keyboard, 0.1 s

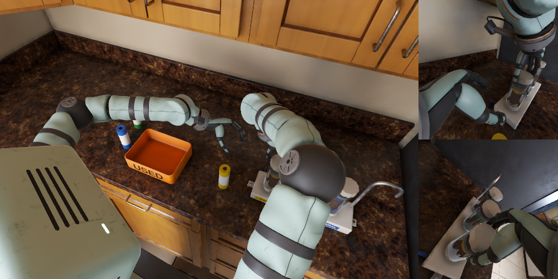R 216 600 414, 0 100 0, 83 0 -56, 63, tips 13 1 104, 18 77 105, 3 77 105. L 84 591 476, 51 64 -57, -75 0 -66, 56, tips 13 -5 104, 18 -73 106, 3 -74 105. Base. Camera 777, 1 77 64, 100 -1 0

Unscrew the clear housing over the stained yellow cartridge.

-
